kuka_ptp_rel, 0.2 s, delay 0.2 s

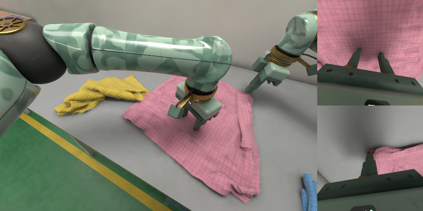R joints 112 56 -81 87 -122 110 105, 630 -333 174, 7 14 -99, -95 32 -2, 0. L joints 123 -3 -96 89 126 -98 63, 503 -99 159, 8 -4 -100, 85 53 4, 47. Torso joints 100. Base. Head 0 48. Camera 268 0 488, 67 0 -74, 0 -100 0

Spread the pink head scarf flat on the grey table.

R: PTP_REL {A1 -0.19, A2 -0.10, A3 0.02, A4 -0.09, A5 0.00, A6 -0.19, A7 0.09}
L: PTP_REL {A1 -0.10, A2 -0.17, A3 -0.07, A4 -0.05, A5 -0.13, A6 0.09, A7 0.07}
